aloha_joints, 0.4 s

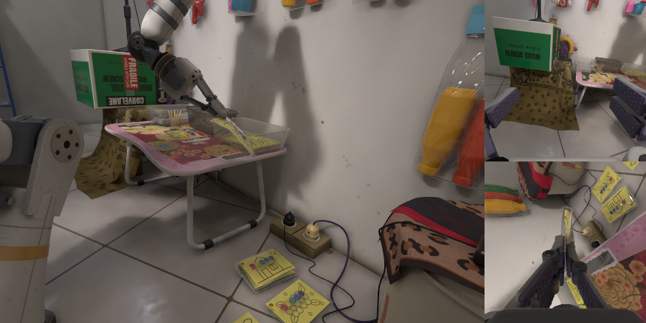R joints 158 28 21 132 79 87 103, 327 -388 399, -10 -80 -59, 6 58 -81, 1. L joints 133 102 41 94 31 -61 37, 410 414 439, 78 -62 -7, -62 -78 11, 120. Torso joints 71. Camera -281 -478 495, 94 5 -33, 7 -100 6
[2.321, 1.786, 0.712, 1.634, 0.549, -1.069, 0.642, 1.00, 2.763, 0.494, 0.373, 2.312, 1.382, 1.524, 1.802, 0.01, 0.071]

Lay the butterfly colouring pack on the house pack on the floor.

[2.321, 1.787, 0.714, 1.636, 0.548, -1.066, 0.643, 1.00, 2.679, 0.687, 0.071, 2.311, 0.845, 1.350, 1.809, 0.00, 0.071]
